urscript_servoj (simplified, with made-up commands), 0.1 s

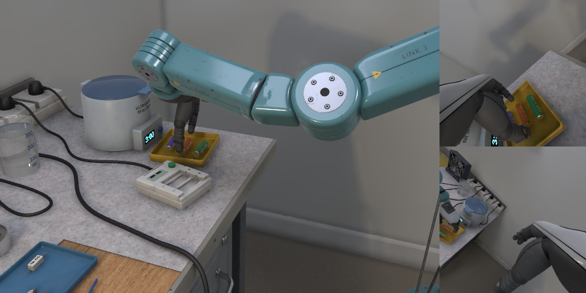R joints 118 13 -72 93 -111 103 -106, 538 -10 320, 0 0 -100, 100 0 0, 96, tips 15 -12 123, 21 106 124, 4 106 125. L joints 71 24 -33 52 77 -85 -73, 643 215 33, 8 -2 -100, -14 99 -3, 39, tips 15 -10 124, 15 -84 125, 6 -44 74. Torso joints 206. Camera 247 1004 460, 34 -82 -46, -93 -38 -1
right: servoj([2.0638, 0.2263, -1.2584, 1.6229, -1.9328, 1.7992, -1.8443])
right: rq_move(0)
right: set_thumb([0.015, -0.012, 0.123])
right: set_index([0.021, 0.106, 0.124])
right: set_middle([0.004, 0.106, 0.125])
left: servoj([1.2422, 0.4153, -0.5755, 0.9101, 1.3403, -1.4828, -1.2788])
left: rq_move(151)
left: set_thumb([0.015, -0.010, 0.124])
left: set_index([0.015, -0.084, 0.125])
left: set_middle([0.006, -0.044, 0.074])
set_torso([0.206])

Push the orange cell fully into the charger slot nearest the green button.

left: servoj([1.2315, 0.4094, -0.5761, 0.8938, 1.3363, -1.4668, -1.2986])
left: rq_move(150)
left: set_thumb([0.015, -0.009, 0.124])
left: set_index([0.016, -0.085, 0.125])
